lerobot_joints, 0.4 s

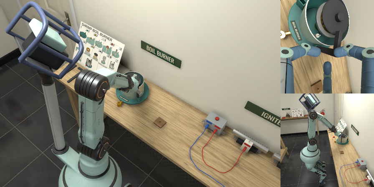R joints -13 -5 135 62 6 -9, 421 129 173, 56 25 -79, 69 -66 28, 30, tips 0 -23 132, 20 12 132, -20 12 133. Torso joints 254. Base. Camera -353 -553 1330, 50 41 -76, 63 -77 0
{"j1.pos": -12.9, "j2.pos": -4.7, "j3.pos": 135.5, "j4.pos": 61.8, "j5.pos": 6.3, "j6.pos": -9.3, "grip.pos": 21, "thumb_x.pos": 0.0, "thumb_y.pos": -23.2, "thumb_z.pos": 132.5, "index_x.pos": 19.7, "index_y.pos": 11.8, "index_z.pos": 132.2, "middle_x.pos": -19.7, "middle_y.pos": 11.9, "middle_z.pos": 132.6, "t1.pos": 254.0, "forward.pos": 0.0, "left.pos": 0.0, "turn_left.pos": 0.0}

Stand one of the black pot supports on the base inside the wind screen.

{"j1.pos": -6.5, "j2.pos": -2.4, "j3.pos": 129.7, "j4.pos": 53.8, "j5.pos": 22.0, "j6.pos": -29.3, "grip.pos": 22, "thumb_x.pos": 0.0, "thumb_y.pos": -23.1, "thumb_z.pos": 132.4, "index_x.pos": 19.7, "index_y.pos": 12.0, "index_z.pos": 132.2, "middle_x.pos": -19.8, "middle_y.pos": 12.1, "middle_z.pos": 132.7, "t1.pos": 254.0, "forward.pos": 0.0, "left.pos": -0.1, "turn_left.pos": 0.0}
